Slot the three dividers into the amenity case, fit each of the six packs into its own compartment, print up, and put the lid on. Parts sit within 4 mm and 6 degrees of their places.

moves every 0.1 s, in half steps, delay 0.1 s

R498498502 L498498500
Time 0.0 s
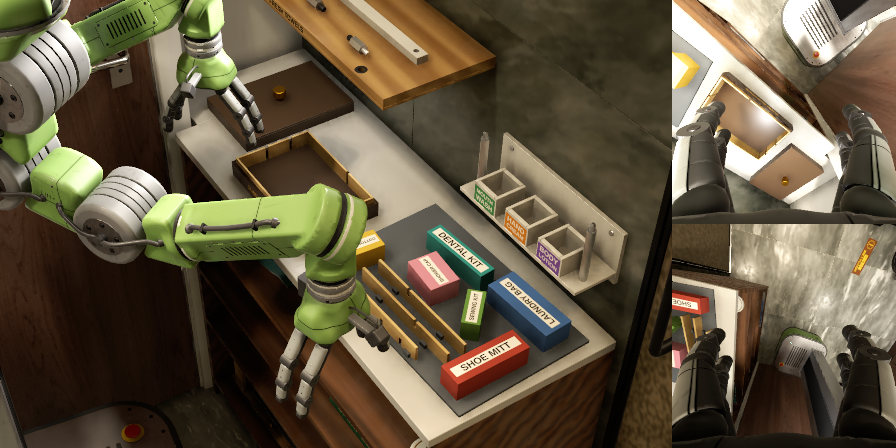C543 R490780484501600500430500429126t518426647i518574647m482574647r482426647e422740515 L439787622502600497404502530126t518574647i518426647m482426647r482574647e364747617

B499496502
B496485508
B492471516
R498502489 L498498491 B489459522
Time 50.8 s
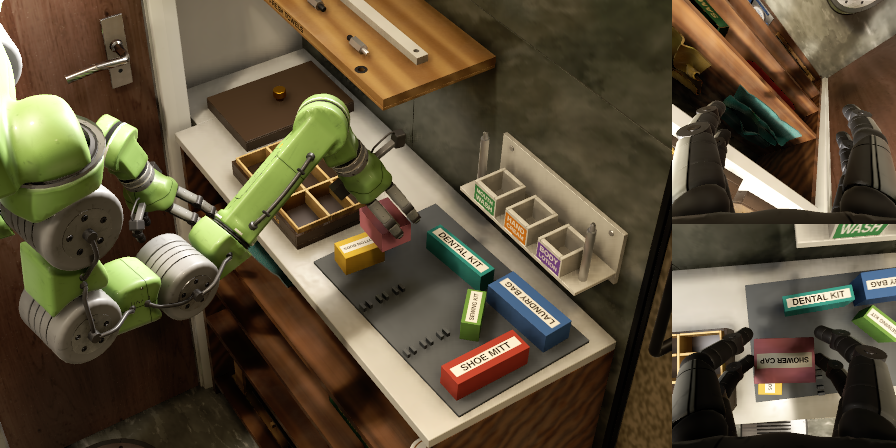C543 R510807593544587524548500412068t518458646i518542646m482543647r482457647e433782528 L417846624532593519407527523126t518574647i518426647m482426647r482574647e332800574

R413500558503496496500r500508500
R413504558503496496500
R413506558503496496500r500509500
R415508554
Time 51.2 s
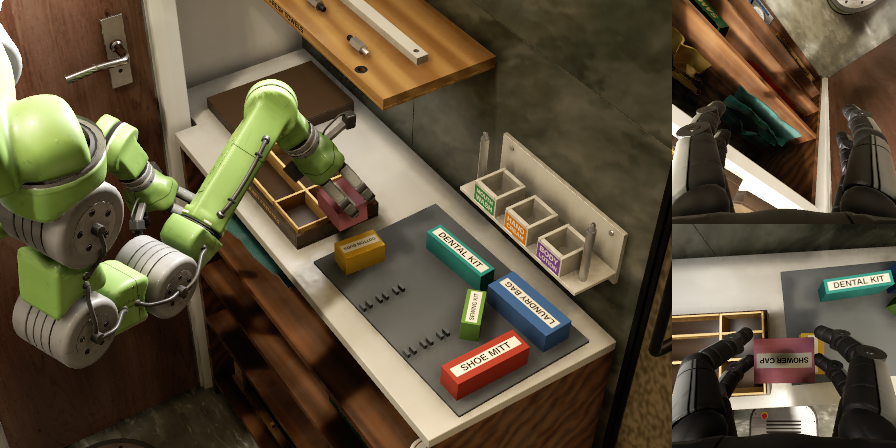C543 R492808606546585526550500413068t518458646i518542646m482543646r482457647e425784530 L417846624532593519407527523126t518574647i518426647m482426647r482574647e332800574

R423510550502496498500m500492499r500509499
R441510537m500491500r500509499
R460510525502498498500r500510499
R479510512
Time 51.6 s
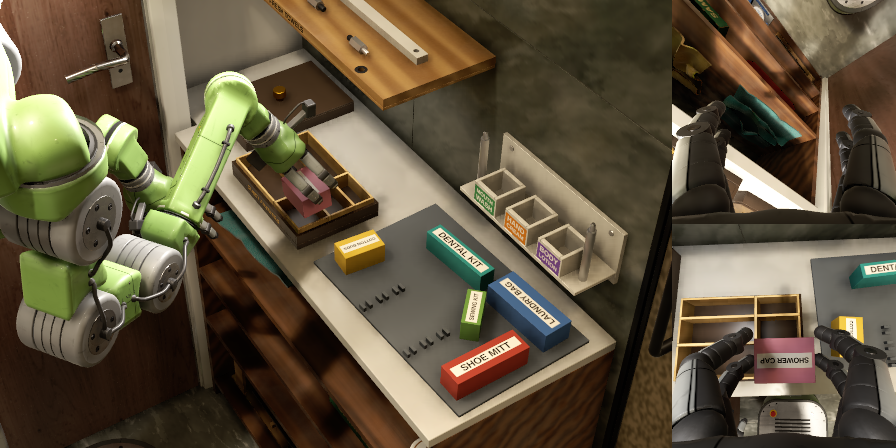C543 R478810617547584528551500414068t518458646i518542646m482543647r482457647e420785533 L417846624532593519407527523126t518574647i518426647m482426647r482574647e332800574

R491510504
R498506500m500490499
hold
Rm500489499r500510499
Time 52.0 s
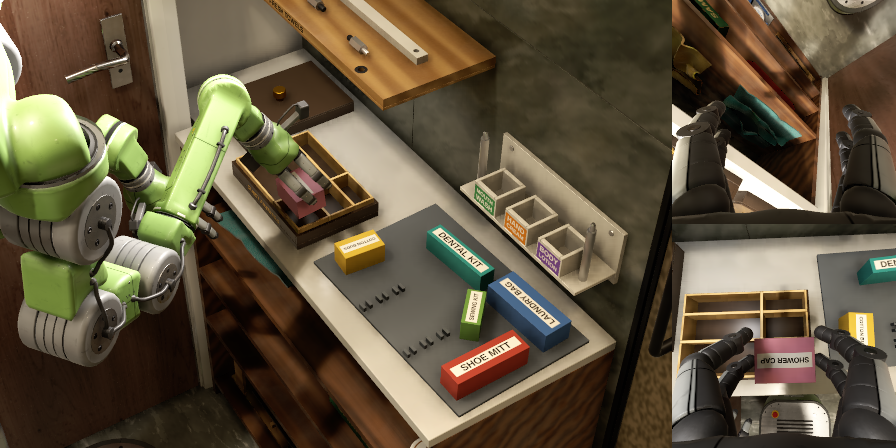C543 R476812618547584528552500414068t518458646i518542646m482543647r482457647e419786533 L417846624532593519407527523126t518574647i518426647m482426647r482574647e332800574

hold
hold
hold
Rm500489499
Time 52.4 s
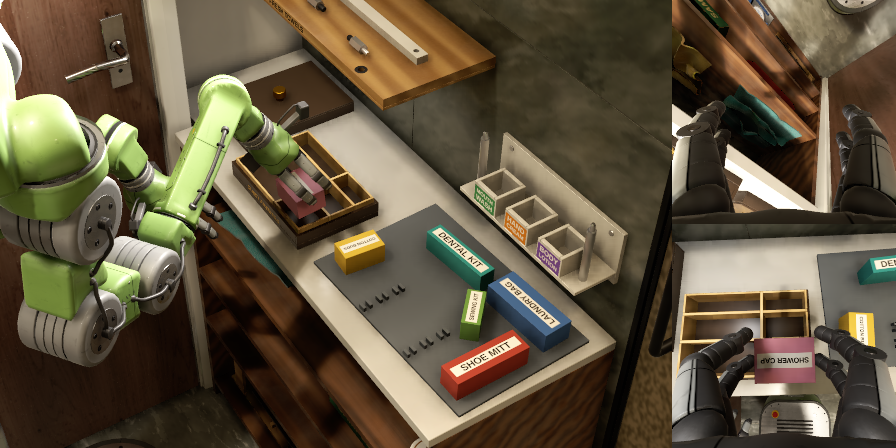C543 R476812618547584528552500414068t518458646i518542646m482543647r482457647e419786533 L417846624532593519407527523126t518574647i518426647m482426647r482574647e332800574

R501500496
Rr500511498
Rm500488499
hold
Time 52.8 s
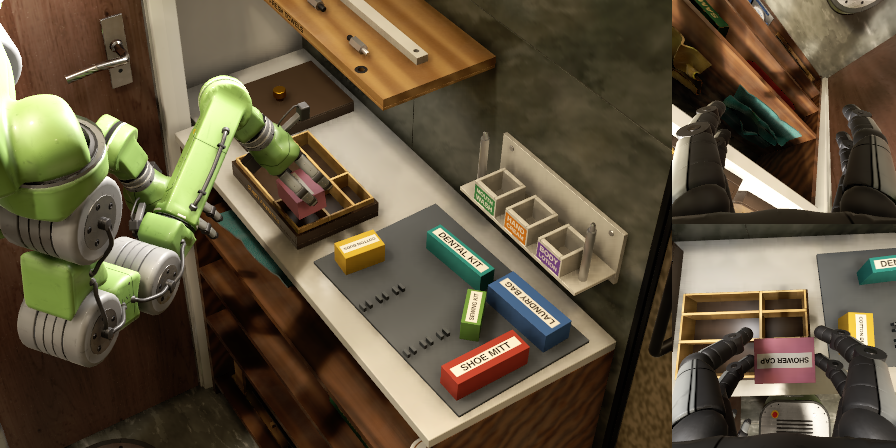C543 R477812617547584528552500414068t518458646i518542646m482543647r482457646e419786533 L417846624532593519407527523126t518574647i518426647m482426647r482574647e332800574

Rr500511499
hold
R498502498
R498506498m500487499
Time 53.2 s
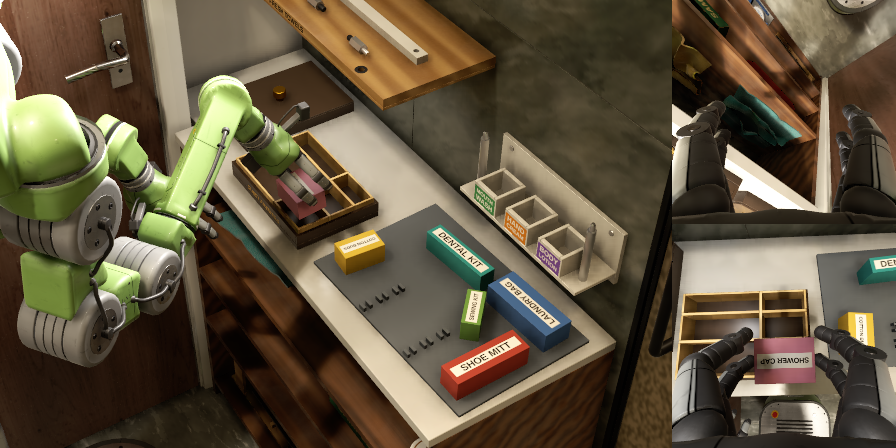C543 R477812617547584528552500414068t518458646i518542646m482543647r482457646e419786533 L417846624532593519407527523126t518574647i518426647m482426647r482574647e332800574

R498510498
R498512500
R498512498r500512500
R498510498
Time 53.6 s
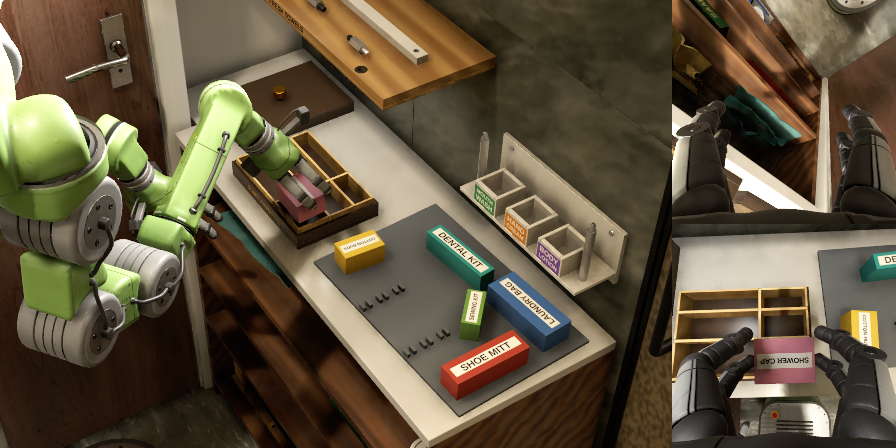C543 R477815617547584528552500414068t518458646i518542646m482543647r482457646e419787532 L417846624532593519407527523126t518574647i518426647m482426647r482574647e332800574

R498510498m500487499
R496510497
R500512498497500505500
R504514501494500509500
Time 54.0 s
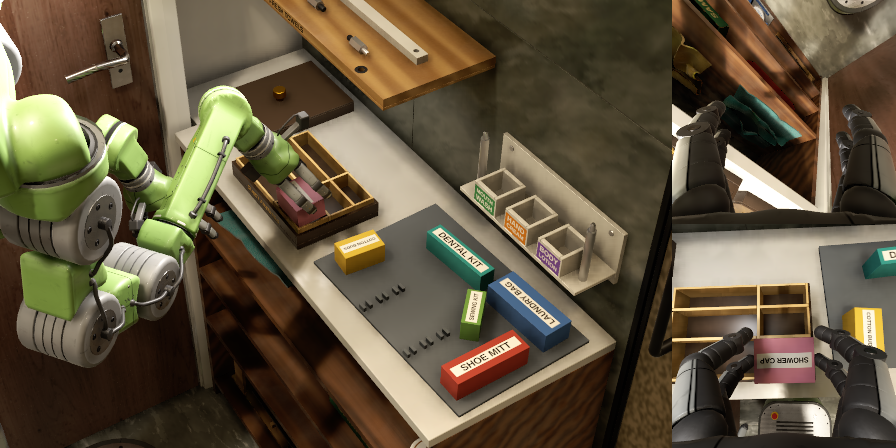C543 R476817617545585528552500414068t518458646i518542646m482543647r482457647e419788532 L417846624532593519407527523126t518574647i518426647m482426647r482574647e332800574

R505516503494500511500m500487499r500513499
R504520503494500509500
R502520500
R500516498m500486498
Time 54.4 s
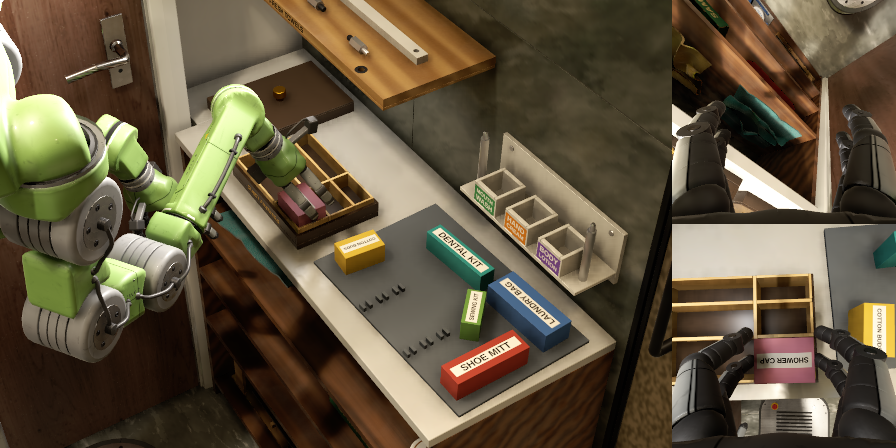C543 R477822618540588524552500414068t518458646i518542646m482542647r482457647e421787535 L417846624532593519407527523126t518574647i518426647m482426647r482574647e332800574

hold
Rr500514498
R498498498
hold
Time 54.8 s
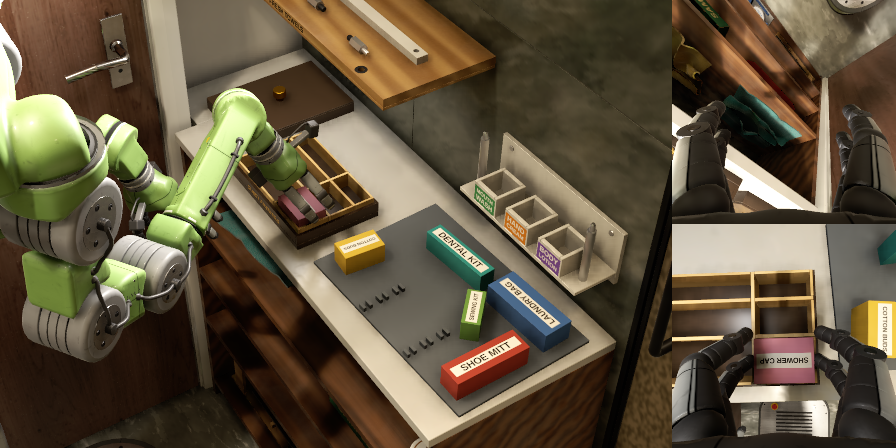C543 R477823618540588524552500414068t518458646i518542646m482542646r482457647e421787535 L417846624532593519407527523126t518574647i518426647m482426647r482574647e332800574

Rt500497500i500503500m500489499r500511499
Rt500491500i500509500m500496500r500505500
R498496498t500491500i500510500m500499500r500501500
Rt500493500m500501501r500500501
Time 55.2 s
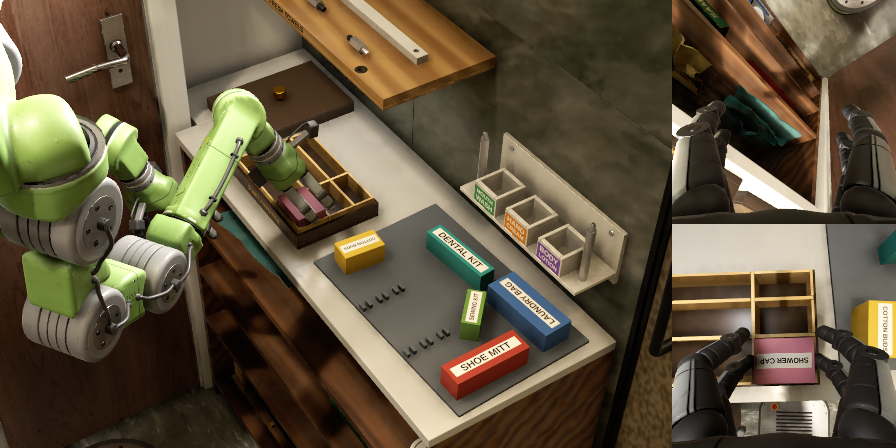C543 R477823618540588524552500414078t518452647i518547647m482543646r482457647e421787535 L417846624532593519407527523126t518574647i518426647m482426647r482574647e332800574

Rm500502501r500498501
R500496498m500503500r500498500
R500490498m500504500r500496500
R500484498m500506499r500494499
